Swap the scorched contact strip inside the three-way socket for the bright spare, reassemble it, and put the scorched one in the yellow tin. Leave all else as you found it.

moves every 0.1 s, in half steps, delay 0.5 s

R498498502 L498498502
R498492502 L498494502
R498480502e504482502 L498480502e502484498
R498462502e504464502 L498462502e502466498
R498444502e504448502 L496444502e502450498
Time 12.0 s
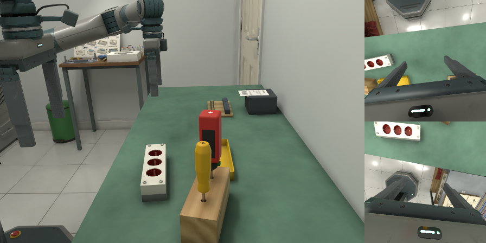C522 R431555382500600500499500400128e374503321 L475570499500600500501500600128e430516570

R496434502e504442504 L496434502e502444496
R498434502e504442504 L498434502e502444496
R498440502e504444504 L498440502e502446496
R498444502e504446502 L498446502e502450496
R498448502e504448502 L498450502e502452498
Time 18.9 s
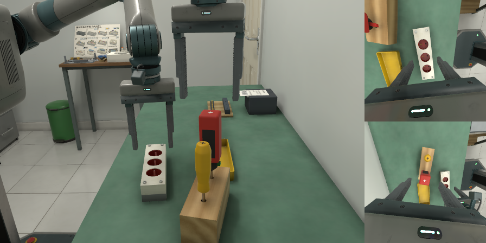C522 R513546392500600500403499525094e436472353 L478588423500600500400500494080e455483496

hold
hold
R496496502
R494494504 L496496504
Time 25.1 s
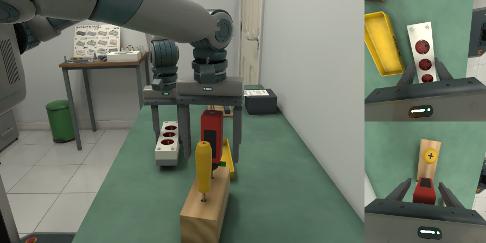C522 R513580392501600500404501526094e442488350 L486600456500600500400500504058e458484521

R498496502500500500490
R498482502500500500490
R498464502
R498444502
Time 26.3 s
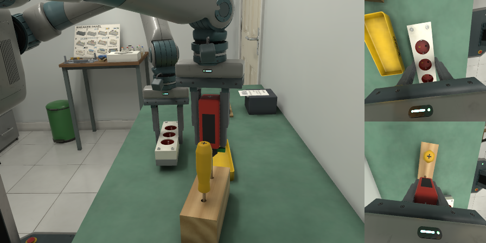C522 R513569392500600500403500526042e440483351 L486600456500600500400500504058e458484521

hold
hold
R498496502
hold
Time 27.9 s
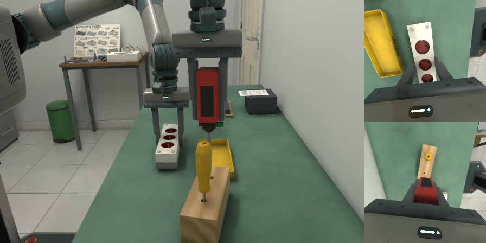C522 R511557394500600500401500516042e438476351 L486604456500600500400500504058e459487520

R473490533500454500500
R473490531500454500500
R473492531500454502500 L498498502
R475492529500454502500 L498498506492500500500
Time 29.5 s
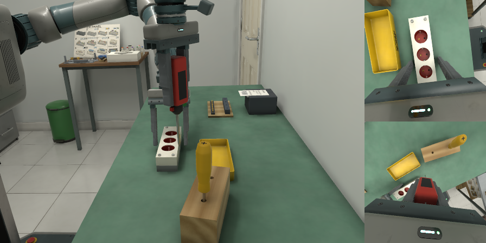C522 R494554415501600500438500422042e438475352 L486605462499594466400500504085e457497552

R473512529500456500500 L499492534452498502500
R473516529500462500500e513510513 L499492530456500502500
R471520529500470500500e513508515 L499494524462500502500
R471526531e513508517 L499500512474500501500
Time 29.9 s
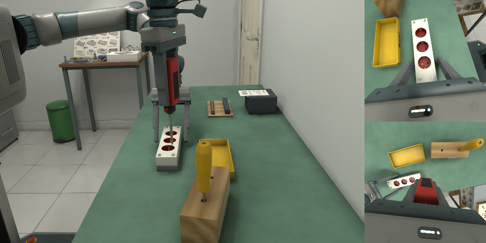C522 R490556421501600500461500408042e439477353 L486605467497580440400500505085e449514574

R473530527 L498508504484500501500
R481522519 L498508496
hold
hold
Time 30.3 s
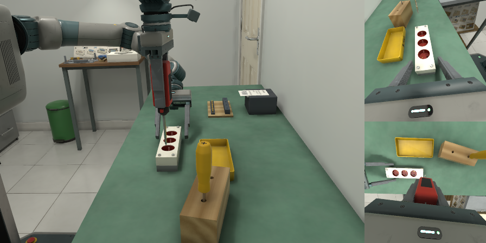C522 R485559427500600500487500401042e441479355 L487604473497561421400500504085e437534589

L498498498500500500460
L498498498500500500460
L498498498500500500460
R498496500500498500500 L498498498500500500460
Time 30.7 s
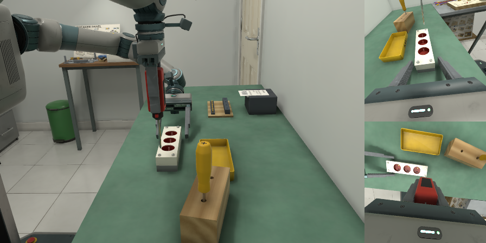C522 R481564432500600499494499400042e443480357 L487605475496550414400500505085e433543591

L498498498500500500490
L498498498500500500490
R498496498 L498498498500500500490
hold
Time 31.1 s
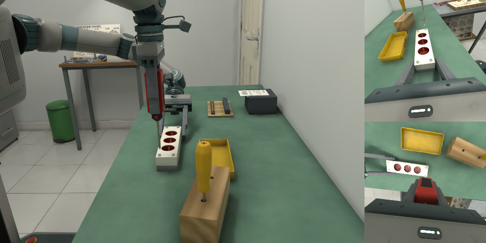C522 R481565432500600500494500400042e443480357 L487605475496550414400500505058e433544591

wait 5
R498496494 L498498494
hold
hold
hold
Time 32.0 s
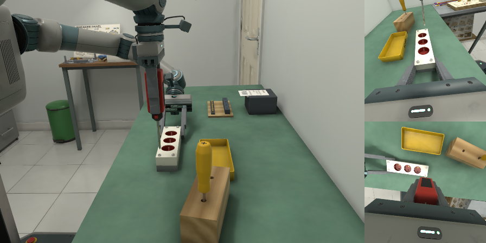C522 R481565432500600500495500400042e443480358 L487605475496550413400500505058e433544591

hold
hold
hold
hold
hold
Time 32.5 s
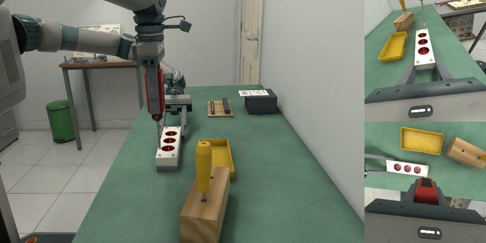C522 R481565431500600500495500400042e443481357 L487605474496550413400500505058e433544591

hold
R496500496
R494502494502500500500
R494510494
R496516496
R498520498
R498518500
R498516500
R498514500
R498512498
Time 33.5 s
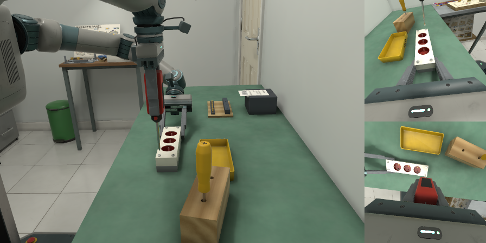C522 R480566431500600500495500400042e443482356 L487605474496550413400500505058e433544591

hold
L498498498500500500500
hold
hold
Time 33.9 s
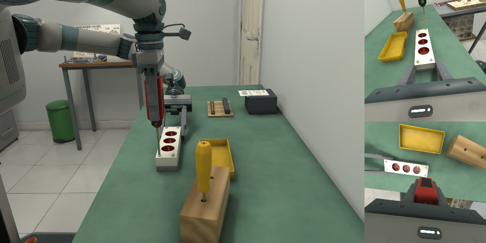C522 R480569431500600500495500400042e443483356 L487605474496550413400500505058e433544591

hold
hold
hold
hold
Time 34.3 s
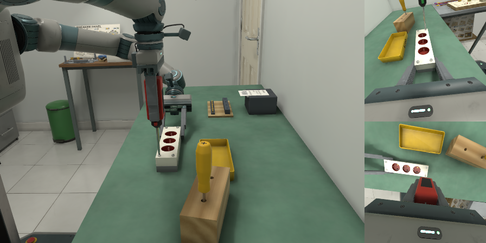C522 R480569431500600500495500400042e443483356 L487605474496550413400500504058e433544591

hold
hold
hold
R498514498
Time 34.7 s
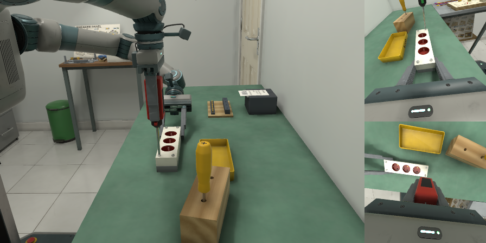C522 R480569431500600500495500400042e443483356 L487605474496550413400500504058e433544591

hold
hold
hold
hold
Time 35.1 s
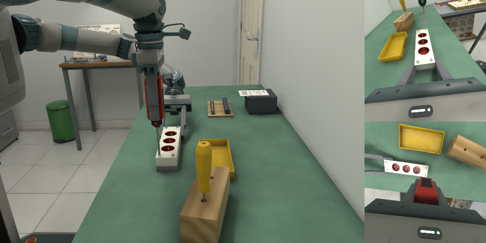C522 R480569431500600500495500400042e443483356 L487605474496550413400500504058e433544591

hold
L500498498
hold
hold
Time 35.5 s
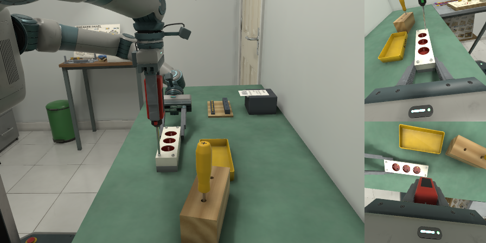C522 R480569431500600500495500400042e443483356 L487605474496550413400500504058e433544591

hold
hold
hold
hold
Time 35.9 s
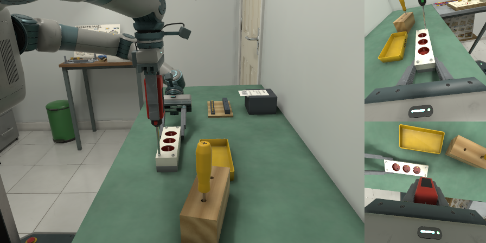C522 R480569431500600500495500400042e443483356 L487605474496550413400500504058e433544591

hold
hold
hold
hold
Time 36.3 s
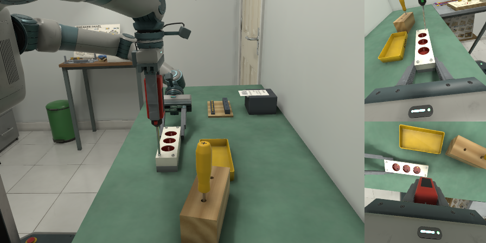C522 R480569431500600500495500400042e443483356 L487605474496550413400500504058e433544590

hold
hold
hold
hold
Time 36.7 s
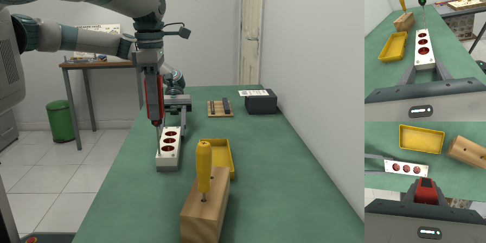C522 R480569431500600500495500400042e443483356 L487605474496550413400500504058e433544590

hold
hold
hold
hold
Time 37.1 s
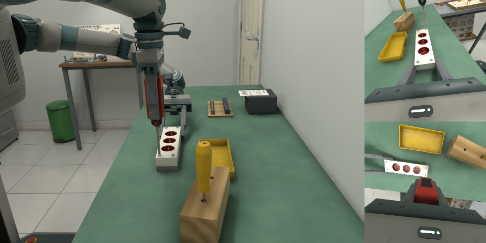C522 R480569431500600500495500400042e443483356 L487605474496550413400500504058e433544590

hold
hold
R498502498
R500488502
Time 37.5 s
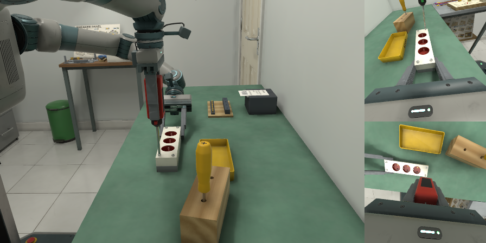C522 R480569431500600500495500400042e443483356 L487605474496550413400500504058e433544590

R503478518
R508470538e512484540
R513474574e523486567
R520484595e534496591
